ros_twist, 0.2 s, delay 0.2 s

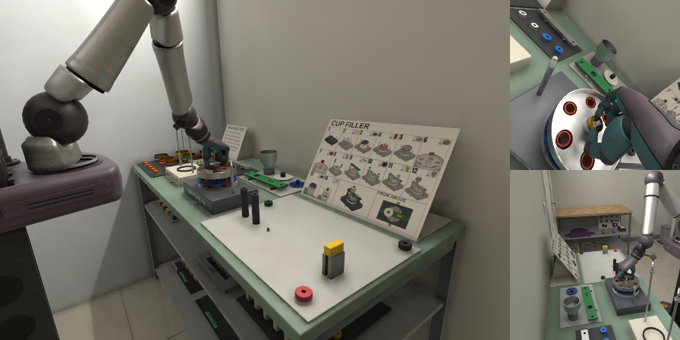R 518 85 110, 2 -1 -100, 100 4 2, 12, tips 17 28 107, 18 65 108, 6 45 62, -10 43 56, -22 42 51. Base. Camera -37 -737 382, 64 71 -28, 73 -68 -5

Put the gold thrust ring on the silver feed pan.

twist: {linear: {x: -0.001, y: -0.001, z: 0.096}, angular: {x: 0.00, y: 0.00, z: 0.00}}
gripper: {position: 0.026}
thumb: {thumb_x: -0.003, thumb_y: -0.032, thumb_z: -0.002}
index: {index_x: -0.003, index_y: 0.039, index_z: -0.003}
middle: {middle_x: 0.000, middle_y: -0.001, middle_z: 0.019}
ring: {ring_x: 0.001, ring_y: 0.000, ring_z: 0.016}
little: {little_x: 0.001, little_y: -0.010, little_z: 0.011}
cmd_vel: {linear: {x: 0.000, y: 0.000}, angular: {z: 0.00}}
